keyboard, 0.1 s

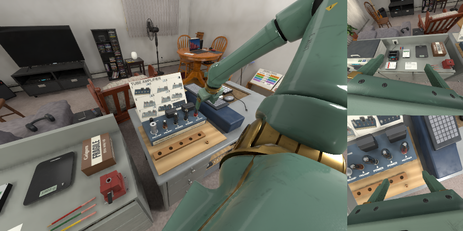R 174 359 522, 0 94 34, 93 -13 36, 88. L -503 47 -218, -51 55 66, 86 32 40, 110. Base. Head -50 40. Camera 606, 0 64 77, 100 0 0

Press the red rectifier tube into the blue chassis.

esc
